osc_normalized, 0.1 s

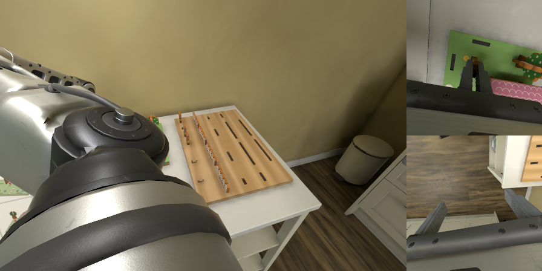R 401 46 348, 0 0 -100, 0 100 0, 110. L -78 661 99, -25 4 -97, 17 99 -1, 7. Base. Head 64 39. Camera 78 77 519, 34 70 -63, 90 -44 0

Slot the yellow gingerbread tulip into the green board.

[0.000, 0.000, 0.000, 0.000, 0.000, 0.000, -1.00, 0.001, -0.002, -0.033, 0.000, 0.000, 0.000, 1.00, 0.000, 0.000, 0.000, 0.000, 0.000]
